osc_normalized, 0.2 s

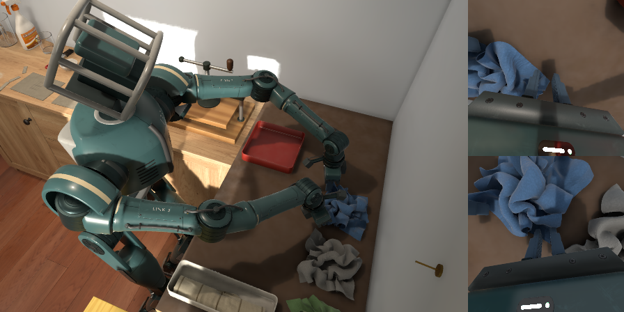R 611 136 17, 34 25 -91, 57 -82 0, 17. L 605 277 28, 9 3 -100, -21 98 1, 25. Base. Camera 529 -540 1017, -21 63 -75, 95 33 1

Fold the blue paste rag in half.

[-0.001, -0.005, -0.006, 0.002, -0.005, 0.012, 0.74, -0.002, -0.001, -0.005, 0.000, 0.000, 0.000, 0.65, 0.000, 0.000, 0.000]
